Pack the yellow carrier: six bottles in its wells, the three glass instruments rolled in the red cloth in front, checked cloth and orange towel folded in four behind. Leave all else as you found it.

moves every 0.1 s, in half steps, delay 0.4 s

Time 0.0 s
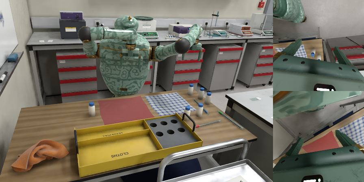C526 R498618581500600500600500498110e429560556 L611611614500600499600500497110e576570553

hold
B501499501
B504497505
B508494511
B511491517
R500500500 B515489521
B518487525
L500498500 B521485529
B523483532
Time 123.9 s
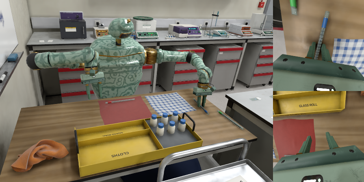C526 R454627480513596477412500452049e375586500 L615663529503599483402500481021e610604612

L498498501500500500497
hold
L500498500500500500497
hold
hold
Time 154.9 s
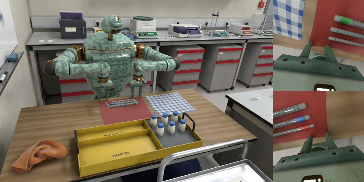C526 R456662539500600499405500468043e385604522 L510662556500600500405500469044e575610587

R498504501 L501504502
L500504500
R501502502 L500506500
R502504501502500499495 L500504500500500500494
R504506501 L498504499
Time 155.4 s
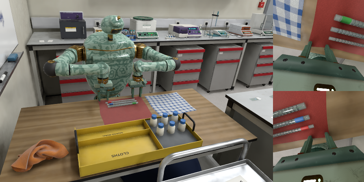C526 R456663539500600499405500468043e385604522 L509663556500600500405500469044e575611587

R504504501500500500495 L496504499
R505502503 L494504500500500500494
R505504503500500500494 L493504498
R507504502 L493504498500500500494
R507502502500500500494 L494504500
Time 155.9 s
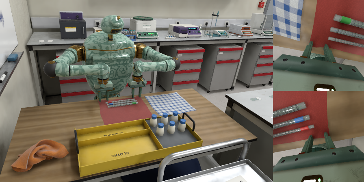C526 R457664539500600500405500468033e385605522 L509663556500600500405500469038e575611587

R507504502 L494504500502500499494
R505504503500500500494 L494504500
R505502503 L494504500500500500495
R505504503500500500494 L493504498
R507504502 L493504498501500502495
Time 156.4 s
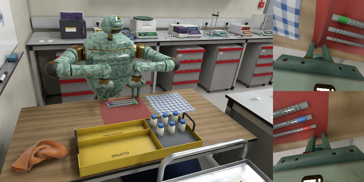C526 R458664539500600500405500468022e387605522 L508663555500600499405500469020e574611586

R505502503500500500497 L494502500
R507504504 L494504500500500500497
R507504502500500500497 L494504500
R505502503 L494504500500500500497
R504504501 L494504500
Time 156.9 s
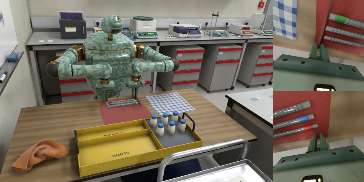C526 R460664540500600500405500468006e389605522 L506663555500600500405500469010e573611585

R502504501 L496504499
hold
hold
L500504500500500500504
hold
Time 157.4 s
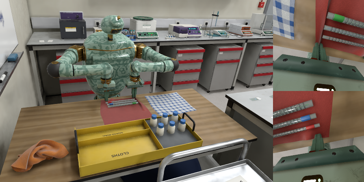C526 R461664540500600500405500469000e390605521 L505663554500600500405500468002e572612584

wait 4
R501498502
R499494502502500499520
R496492501
R494490500502500501533
R494494500
R496500499500500500500
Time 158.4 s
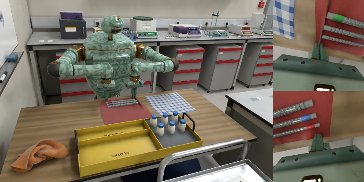C526 R461664540500600500405500469000e391605521 L505663554500600500405500468002e572612583

R498504499
R498504501
hold
hold
hold
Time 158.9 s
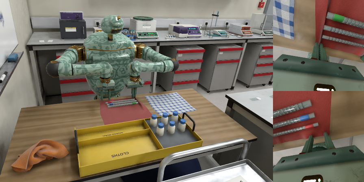C526 R460663540500600501405500469036e389604522 L505663554500600500405500469002e572612583

R500502500
R500504500
R500504500
R500504500
R500506500
R501506502
hold
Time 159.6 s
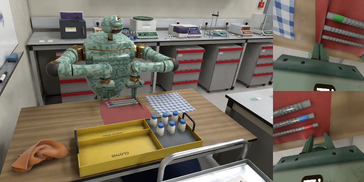C526 R460663540500600501405500468036e389605522 L505663554500600500405500468002e572612583

hold
R500504500
hold
hold
hold
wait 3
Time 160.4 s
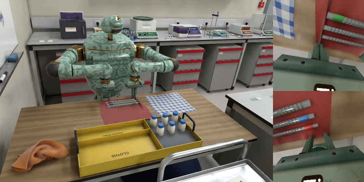C526 R460664540500600500405500468036e389605522 L505663554500600500405500468002e572612583

hold
R501506502500500500494
R502504501
R502504501500500500495
R502504501
R502504501500500500496
R504504501
R504504501502500499495
R504506501
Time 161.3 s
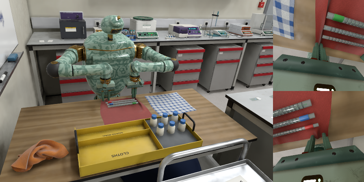C526 R460664540500600500405500469026e389605522 L505663554500600500405500468002e572612583

R502504501500500500496
R502504501
R505504503500498500496
hold
R504504501500500500497
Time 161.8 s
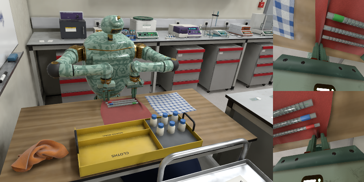C526 R461664541500600500405500469013e390606521 L505663554500600499405500468002e572612583

hold
R502504501502500499497
R505504503
hold
R502506501500500500504
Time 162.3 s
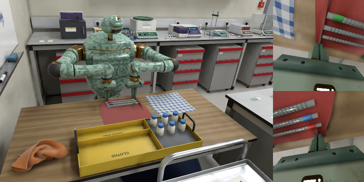C526 R462664541500600500405500468002e391605521 L505663554500600499405500468002e572612583

hold
R500504500
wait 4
R500498500505500503500 L500498500507500502500
R501492498511500503500 L501490498511500503500
R501482496516500504500 L501482496516500506500
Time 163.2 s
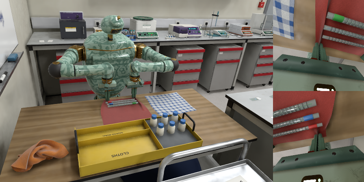C526 R463664541500600500405500469002e392606521 L505663554500600499405500468002e572612583

R501476496518500506500 L499476496517500508500
R503478495520500507500 L500478494519500508500
R502482493520500507500 L502484493520500507500
R502486491520500505500 L502486491520500507500
R504488491520500505500 L504488491520500507500
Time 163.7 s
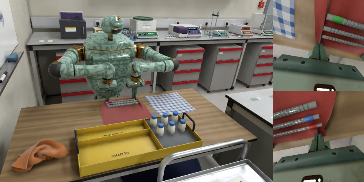C526 R463662540497600509405500468002e392605521 L505661554497600509405500468002e571611583

R504488491518500506500 L504488491520500505500
R504490491519500508500 L504490491518500506500
R503490489520500507500 L503490489519500508500
R505490488520500505500 L505490486520500507500
R504492484520500505500 L505490486520500507500
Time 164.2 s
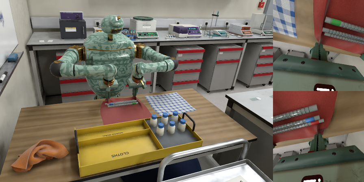C526 R464658538491596527405500469002e395604521 L506657551491596527405500468002e569609581

R504492484518500506500 L504492484518500506500
R506492484519500508500 L506494482519500508500
R508494481519500508500 L508496481518500506500
R506496482518500506500 L506496484516500506500
R505496486513500503500 L505496486514500505500
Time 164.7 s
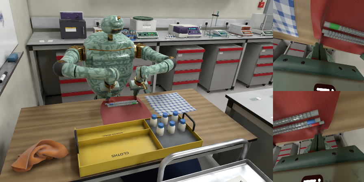C526 R465655534486589544405500469002e400603521 L507654548485589544405500468002e566607577

R504496491509500502500 L503496489511500503500
R502498493507500502500 L502496493
L501498498502500499500
hold
hold
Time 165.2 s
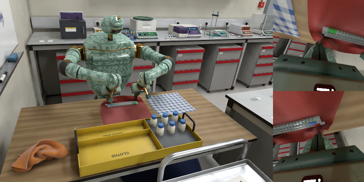C526 R466654530482580557405500469002e407602521 L508653543481580557405500468002e560605573

hold
hold
L499500502501500502500
hold
R499500502
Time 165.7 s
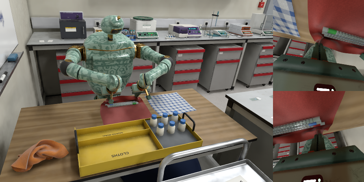C526 R467654529481579559405500469002e409601521 L509653542481579558405500468002e558604572

L500498500
hold
hold
hold
R503498495 L501500496
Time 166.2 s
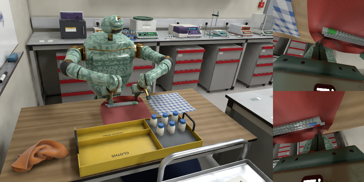C526 R467654529481579559405500469002e408601521 L509653543480579559405499468002e559604572

R505498486 L505500488
R505500480 L508500481499500498500
R506500476 L508500477
R507500473 L508500475
R507500473 L508502475
R507500473 L508502475499500498500
R507502473 L508502475
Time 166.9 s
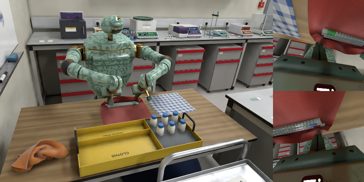C526 R467654527481579559405500469002e410601521 L510653540480579559405500468002e557604571

R509502473498498499500 L509504473496500499500
R509504473496498499500 L510506475493500498500
R510506475494500500500 L510506475
R508508475493500498500 L508506475495500497500
R507508473493500498500 L508508475493500498500
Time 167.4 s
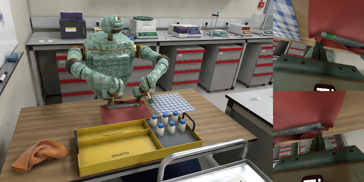C526 R469654519481579559405500469002e417599523 L512654533481579559405501468002e551602567

R507510473493500498500 L508508475493500498500
R510512475491500498500 L510510475493500498500
R508512475491500496500 L508512475491500496500
R507510478491500496500 L507512480491500496500
R506508482493500498500 L506508484493500498500
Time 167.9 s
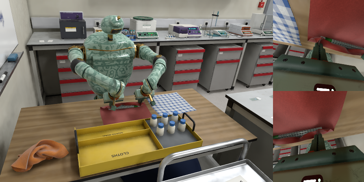C526 R472656512481582555405500468002e424600524 L514656526482582555405501468002e545601565

R505506488495500497500 L505506488493500498500
R504504491496500499500 L502504491
hold
L500500500
hold
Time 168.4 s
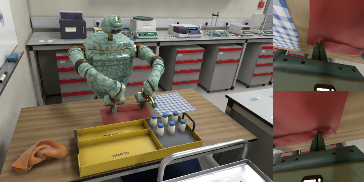C526 R474659506483586549405500468002e428601526 L516659520484585549405501468002e541603563

hold
hold
R499498502500500500528 L499498502500500500528
hold
L500498500
